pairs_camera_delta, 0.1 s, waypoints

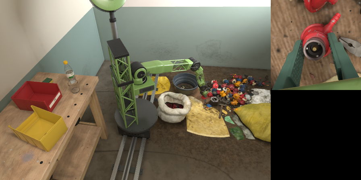R 938 84 2638, 38 56 73, 45 58 -68, 41. Base. Camera 1948, -8 -73 -68

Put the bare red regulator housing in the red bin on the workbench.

position x=-7 y=-66 z=-61 rotation rx=+0.3 ry=+0.3 rz=+0.1 grip=-12 | base forward=+0 left=+0 turn_left=+0.0
